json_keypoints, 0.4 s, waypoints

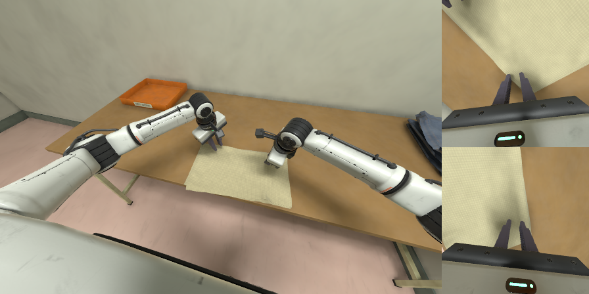R 568 -80 845, 37 6 -93, 90 -27 35, 24. L 583 155 847, 27 -10 -96, -80 53 -29, 24. Base. Head 15 48. Camera 146 20 1344, 65 17 -74, 26 -97 0
{"right": {"points": [523.6, -86.7, 955.8, 548.6, -73.8, 837.1, 588.4, -85.7, 852.4]}, "left": {"points": [550.6, 167.7, 961.8, 565.8, 167.0, 840.8, 601.1, 143.6, 853.5]}, "base": [0.0, 0.0, 0.000], "head": [0.262, 0.837]}

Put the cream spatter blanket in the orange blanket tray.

{"right": {"points": [477.0, -58.3, 959.1, 500.7, -38.9, 840.2, 541.5, -67.0, 855.0]}, "left": {"points": [561.8, 138.7, 968.2, 569.7, 145.0, 845.8, 604.4, 108.4, 857.1]}, "base": [-0.2, 0.0, 0.000], "head": [0.260, 0.836]}
